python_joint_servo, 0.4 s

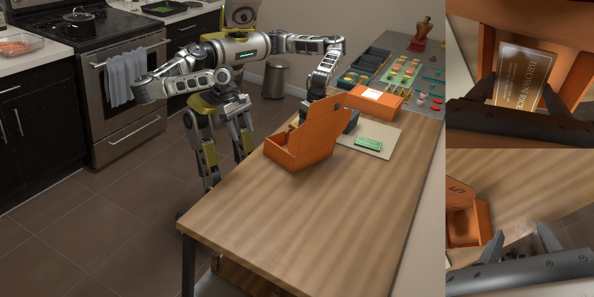R joints 68 70 -50 119 -98 86 -137, 445 -277 1019, 40 17 -90, 7 -99 -16, 60. L joints 103 16 -103 82 -76 82 -116, 480 35 959, 0 -1 -100, 0 -100 1, 84. Torso joints 388. Base. Camera 1255 -1028 1684, -64 53 -56, 60 80 7
right.servo_j([1.179, 1.225, -0.880, 2.081, -1.708, 1.497, -2.382])
right.gripper.move(0.060)
left.servo_j([1.792, 0.274, -1.803, 1.426, -1.328, 1.431, -2.028])
left.gripper.move(0.084)
torso.move(0.388)
base.move(0.000, 0.000, 0.000)

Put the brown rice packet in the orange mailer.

right.servo_j([1.178, 1.227, -0.880, 2.083, -1.707, 1.496, -2.382])
left.servo_j([1.679, 0.253, -1.856, 1.383, -1.414, 1.334, -2.039])
left.gripper.move(0.080)
